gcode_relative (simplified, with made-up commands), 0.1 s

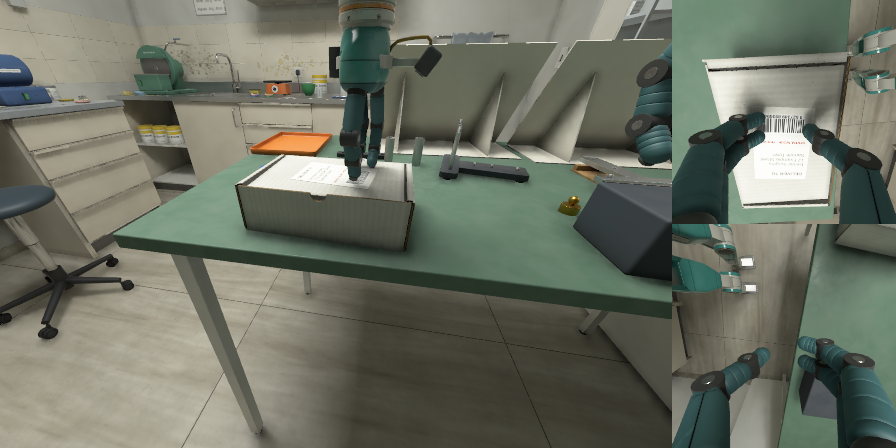R 349 -241 160, -1 1 -100, 100 0 -1, 30, tips 0 -24 145, 12 23 147, -12 23 146. L 537 -34 95, 0 -1 -100, -95 33 0, 41, tips 0 29 146, 12 -29 148, -12 -29 147. Base. Head 0 32. Camera 198 0 199, 85 0 -52, 0 -100 0

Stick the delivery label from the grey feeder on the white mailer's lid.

T2 G91 G1 X-1.1 Y1.8 Z11.8
T2 M100 (middle) 0.0 0.7 -1.0
